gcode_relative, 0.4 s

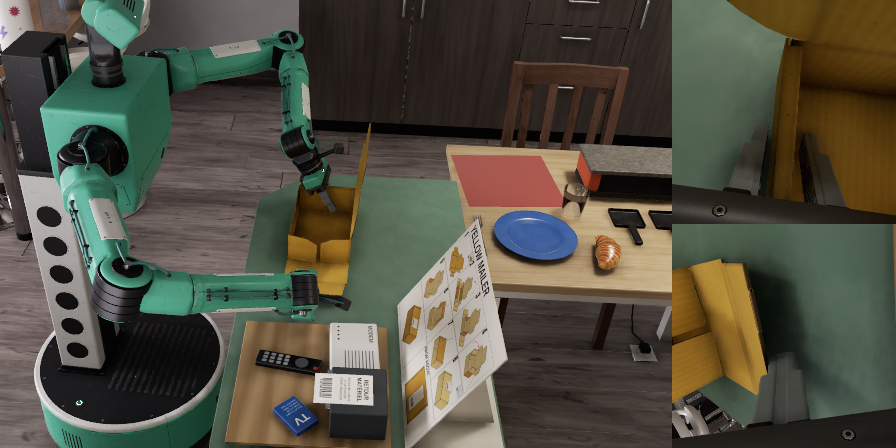R 577 -281 21, -1 71 -70, 2 -70 -71, 0. L 597 109 28, 50 -3 -87, -5 -100 0, 26. Base. Camera 731 -1631 1208, -6 81 -58, 99 10 4

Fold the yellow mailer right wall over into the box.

T1 G91 G1 X-2.1 Y36.7 Z43.1
T2 G91 G1 X-0.5 Y0.0 Z0.3
